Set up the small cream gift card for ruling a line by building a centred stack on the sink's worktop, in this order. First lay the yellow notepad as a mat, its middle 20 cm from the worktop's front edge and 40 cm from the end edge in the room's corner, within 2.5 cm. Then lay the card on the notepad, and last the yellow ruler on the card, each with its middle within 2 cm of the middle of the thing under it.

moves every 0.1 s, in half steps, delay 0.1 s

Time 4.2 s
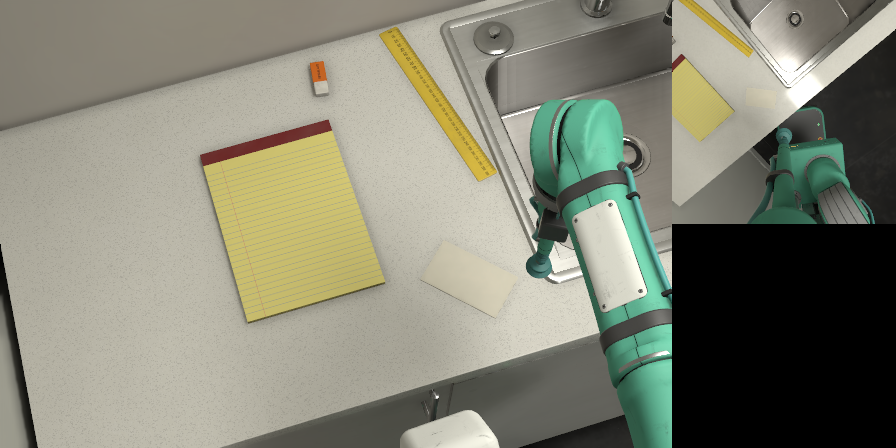C563 R542820393500600500597500475040e557746298

hold
R491504506500498500500
R477514514500496500500
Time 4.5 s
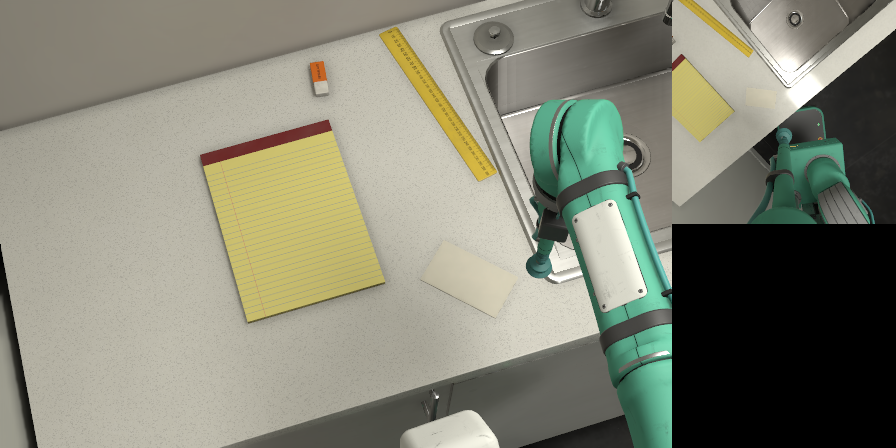C563 R542821393500600500597500475040e557746298

R458528526500492500500
R441538539500488500500
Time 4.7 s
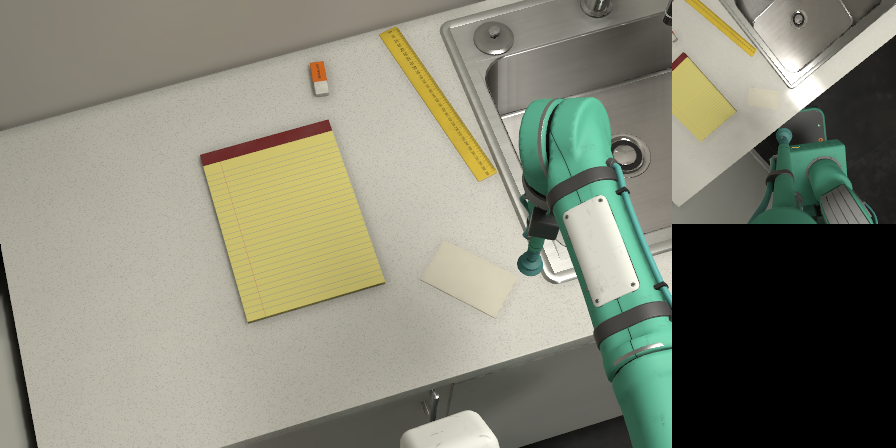C563 R538823395500600500597500477040e557746300

R429546546500486500500
R425548548501486503500
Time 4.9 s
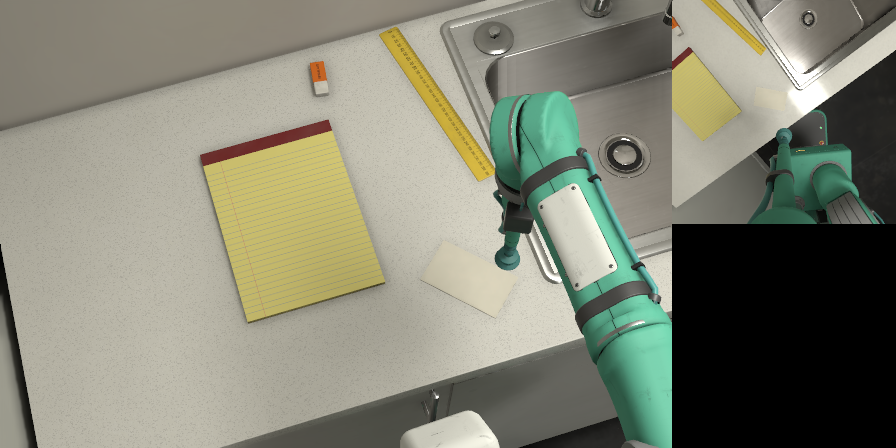C563 R531828400501600500598499482040e556746305

R425548548501486503500
R424548547502484501500
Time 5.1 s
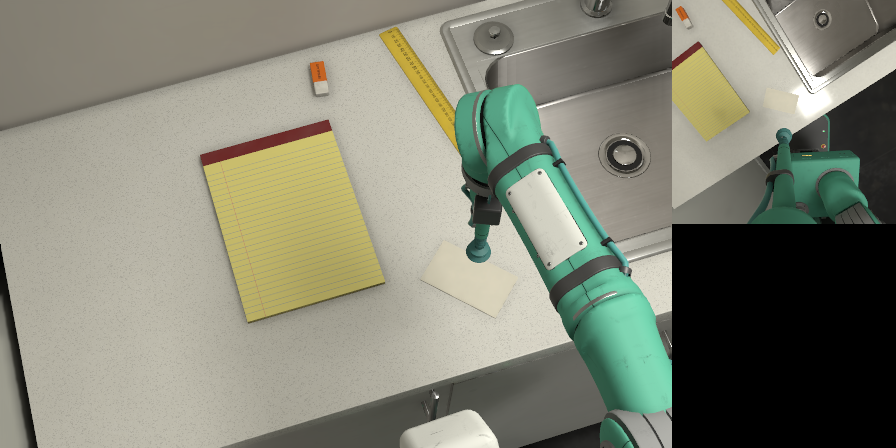C563 R521835406501600499599499489040e553747317

R424548547502484501500
R425546548502486504500
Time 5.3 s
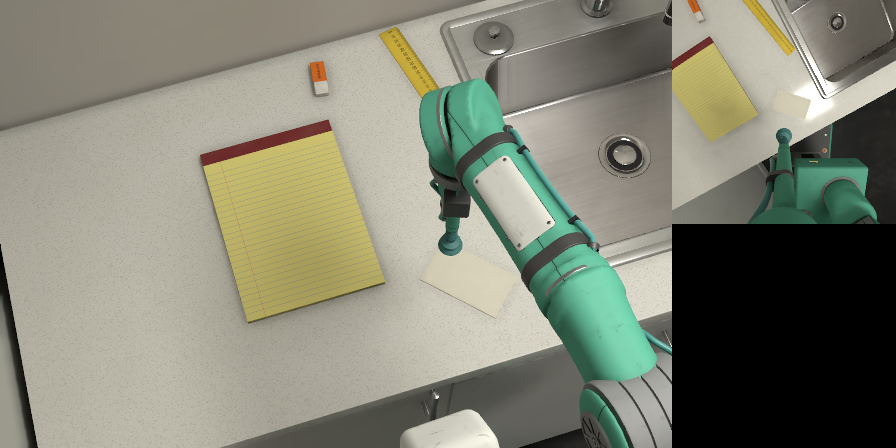C563 R514839410501600499600499494040e551747321

R425546548502486504500
R425546548502484501500
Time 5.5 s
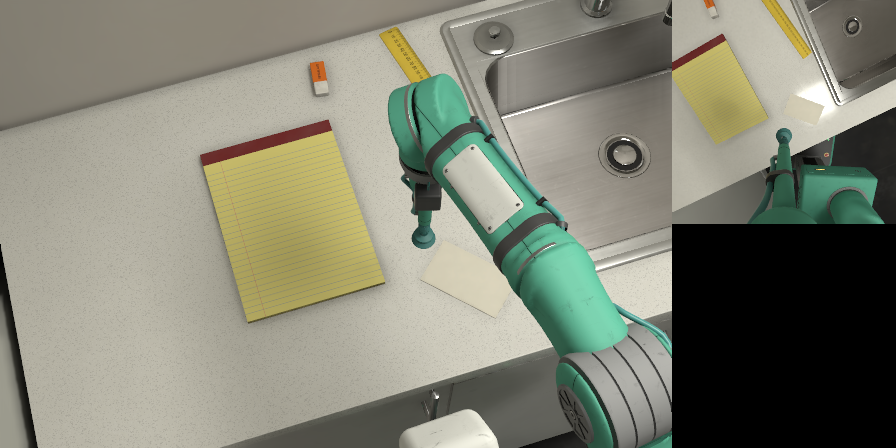C563 R506844416501600499600499499040e547749329

R425548548502484501500
R425548548502486504500
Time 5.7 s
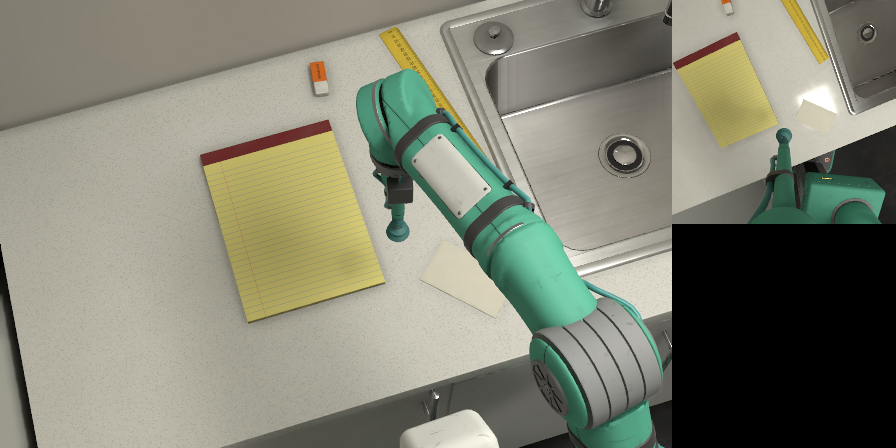C563 R497850421502600499600499505040e542752337

R425548545502486504500
R427546546501486503500
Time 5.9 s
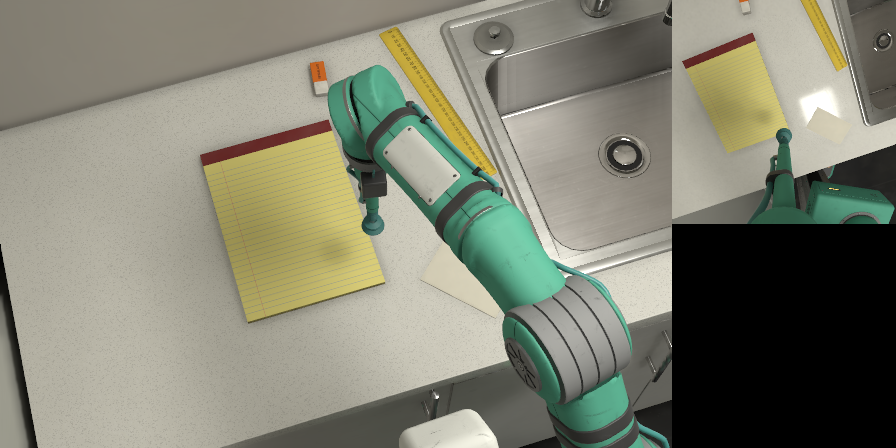C563 R486857428501600500599499512040e533757347

R425546548502486501500
R425548548502484501500
